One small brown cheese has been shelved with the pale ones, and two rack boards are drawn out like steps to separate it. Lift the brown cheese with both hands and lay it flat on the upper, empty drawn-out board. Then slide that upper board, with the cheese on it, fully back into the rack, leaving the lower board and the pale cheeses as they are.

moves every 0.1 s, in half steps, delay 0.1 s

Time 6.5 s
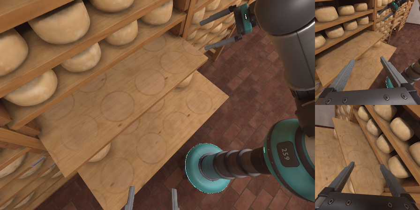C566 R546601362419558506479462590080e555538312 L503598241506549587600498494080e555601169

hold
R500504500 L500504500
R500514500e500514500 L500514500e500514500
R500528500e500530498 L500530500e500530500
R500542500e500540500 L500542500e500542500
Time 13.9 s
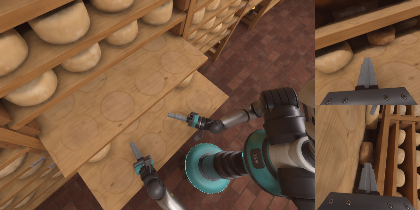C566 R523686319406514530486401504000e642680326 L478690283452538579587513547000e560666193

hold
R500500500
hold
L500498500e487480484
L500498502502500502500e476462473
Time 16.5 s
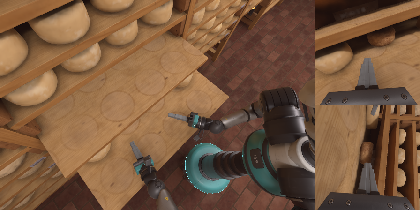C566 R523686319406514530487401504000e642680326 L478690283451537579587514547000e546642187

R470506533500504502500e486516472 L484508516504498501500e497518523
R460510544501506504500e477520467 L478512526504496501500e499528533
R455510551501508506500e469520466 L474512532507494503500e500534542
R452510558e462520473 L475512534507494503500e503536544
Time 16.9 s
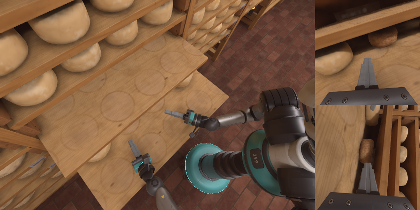C566 R518687325406513533488401504000e639683321 L475692286450535579586513549000e546645191

R452510558501502504500e457518484 L474510532507492503500e503534546
R452508556503500504500e456512504 L476510532505492503500e503530546
R450506556502498502500e452508519 L476508532505492503500e503526548
R448506556500496502500e451504538 L476508532505492503500
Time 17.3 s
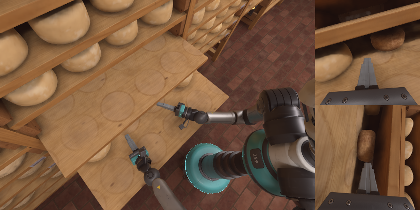C566 R507690337407509535492400503000e630687318 L470694293445530578583512554000e547652201

R447504554500494502500e453496551 L477506534504490501500
R450504556500492502500e454490557 L479504533502490502500
R452502556500490500500e455488551 L479502533502490502500
R453502551500488500500e457486553 L480506529502490502500
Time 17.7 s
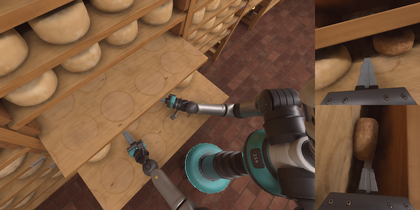C566 R496691349405507531493400503000e620686328 L465695301440527575579512560000e548657212

R456500547500488500500 L482504529500490502500
R463502538500488500500 L484502531500490500500
R468500529500490500500 L487500532502490500500
R472500514500492500500 L489500538502490502500
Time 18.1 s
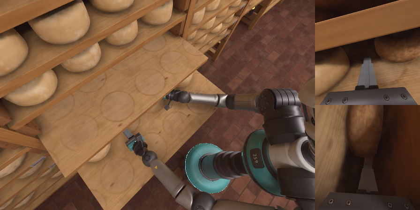C566 R486691359403507523493400502000e611683339 L461696308434526571575512565000e549658224

R472500500500494500500 L497502545500492502500
R476502491500496500500 L504502540
R484500484 L506502529500496498500
R489500477 L507500523
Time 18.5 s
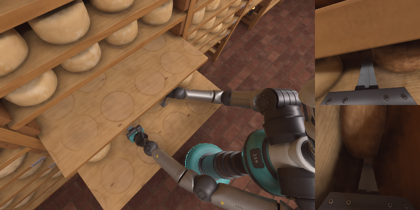C566 R480691361402507518494400502000e605681342 L460696316430525567571512569000e552658237

R491500479 L509500521
R494500487500498500500 L508500515
hold
L508500515500504500500
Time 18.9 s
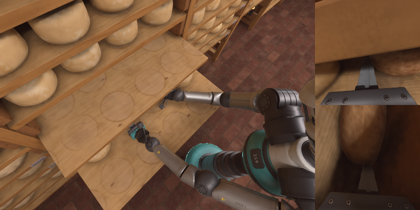C566 R478691358402507518493400501000e604681340 L460696319429525565569512571000e553658241

hold
R496500488
R499500480500498500500 L510500513500508500500
R504500471 L514498512500512500500
R510500458500498500500 L517496504500516500500
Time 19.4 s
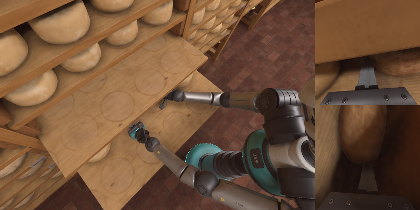C566 R479691358402507520493400501000e604682339 L460696319429526566570512570000e553658240

R516500447498498500500 L524496496500522498500
R523498434498498502500 L530498485499528496500
R529498425498496502500e533516463 L535498479499532494500
R532498416488496500500e536512468 L540498470497534492500
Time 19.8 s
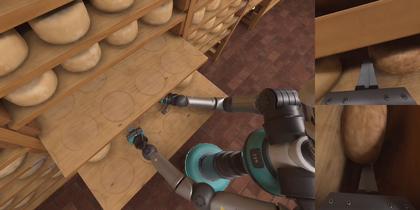C566 R484692351403508524492400502000e608685334 L462696313438528574578512561000e549656230

R533498412476496500500e534508473 L543496465497534490500
R530500415467496497500 L543498463497530490500
R524498420465496495500 L541498466495526491500
R519500426467496493500 L540498468495522493500
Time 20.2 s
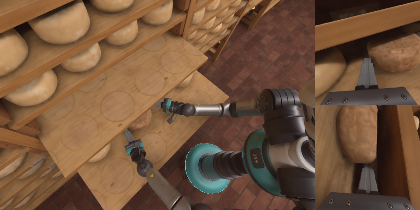C566 R491692338404515524490402519000e615687327 L467696302454534582588510546000e544651215

R515500427465496493500 L539498466497518492500
R514500429464496491500 L540498468497516492500
R512500430464496491500e499502490 L538498468497514492500
R510500428464496491500 L538498468497512492500
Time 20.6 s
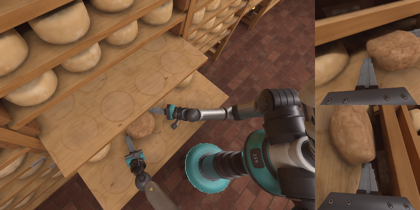C566 R496692327406527521484411542000e618688324 L471696290461540583592508539000e543646203

R509500426464494491500 L537498466497510490500e500470458
R507500424464494489500 L539498462495508491500
R505502422464496489500e487508455 L541498460495506493500
R504500419464496487500e485508440 L540498454497504492500
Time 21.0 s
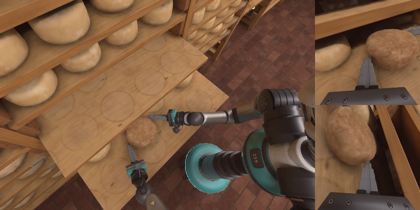C566 R499693316409539515477424561000e617689320 L475696278464546581592507538000e543640192

R503500415466494487500 L539500450499502492500
R500500417470492488500 L538500454499500492500
R497500424474490492500 L535500462499498492500
R495498436481490495500 L532500473499500494500
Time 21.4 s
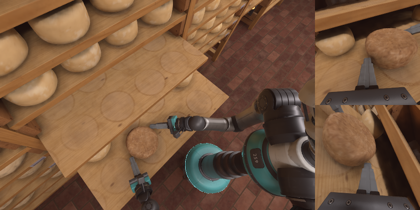C566 R500694303414550506470441575000e614690309 L479696264461550577591505542000e547635181

R494498446485490496500 L530500485501502496500
R496498458 L524500500
R496498470 L520500513503506495500
hold
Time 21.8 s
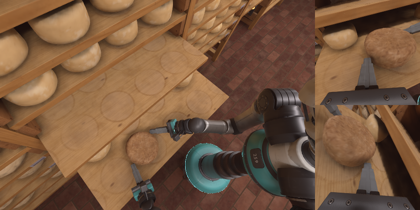C566 R500694297415553501467446577000e611690305 L480696258459551575589505545000e550632175

hold
R492498475 L523500531
R490496471 L526498537
R489488469 L526490539
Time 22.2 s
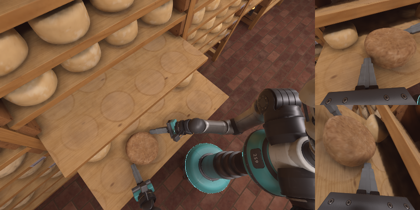C566 R500694297415553501467446577000e611690305 L481696258458552575588505546000e550632174

R487476470494492503500 L526478537
R485456468493490505500e471500508 L525458535506508497500
R485436468491488507500 L523440533506506497500
R483422466491486505500 L521428531506506497500
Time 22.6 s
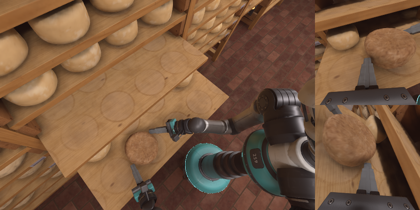C566 R500689297416555501466446577000e609690305 L480691257456552573587505548000e550627174

R479412465493486505500 L518420528508506497500
R476404461493486507500 L515414522508506497500
R473402457493486507500e418480492 L513408518506506497500
R471402458493486507500e414474493 L511408517506504497500
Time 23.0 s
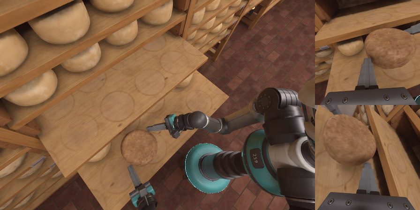C566 R497673295417555497462446575000e596689305 L479675255453552572585505552000e551614172

R473404457493484507500e413468489 L509410517506504497500
R475412457e423466485 L509420517506504497500
R478422459493486507500 L511428519
R480436462 L513440520506506497500
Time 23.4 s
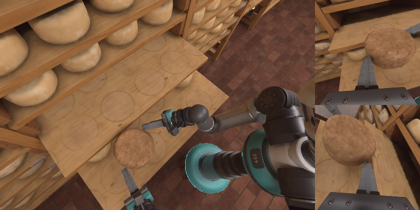C566 R492657293417555494459447574000e578682304 L476658251450552570583505555000e554600171

R485448464493488507500 L514452524
R491466467 L516472528
hold
R496488470495490507500
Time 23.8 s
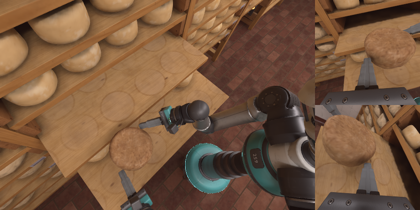C566 R490650291417555492458447574000e569677303 L475651250450552569582504556000e556594171

hold
R494488475 L519492534
R487488484 L513492545
R479488497 L503492558504508497500
R471490512 L495494576
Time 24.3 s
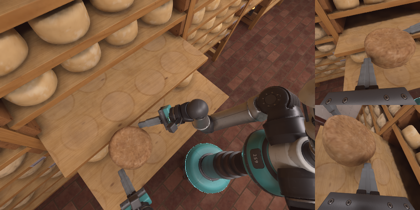C566 R489650293417555492458447573000e569677303 L474651252450552569582505556000e555594172

R463490524 L489494587
R457488535e484488531 L482494598
R452488542e481484537 L477494606506508497500
R447488548495490507500 L477494615
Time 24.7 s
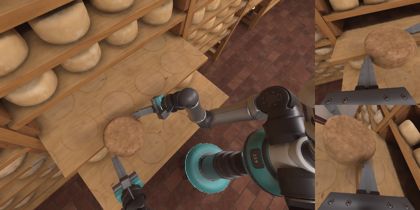C566 R481650305417555492457447573000e567675309 L466652264449552569582505557000e548594182

R446490546 L477492615
R448488544493488505500 L477492615506508499500
R448490542 L479494614
R453494535 L484500608
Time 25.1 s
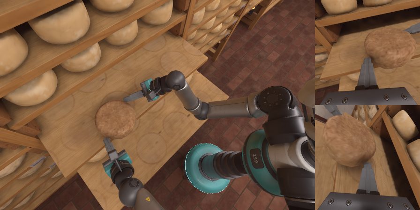C566 R471650322417555490456447573000e562670318 L456652281449552568582505557000e540598200

R459500524 L488504597506508497500
R467506507 L498512581
R473514494 L506518568
R481512481 L514520555506508499500
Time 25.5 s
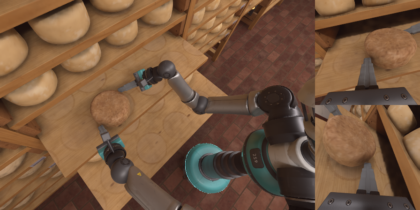C566 R464653333417555490456447573000e560666324 L450655292449553568581505558000e537605216

R486510474 L517514548
R489508469 L521510545
R489506467 L521510543
R491502465 L522508541
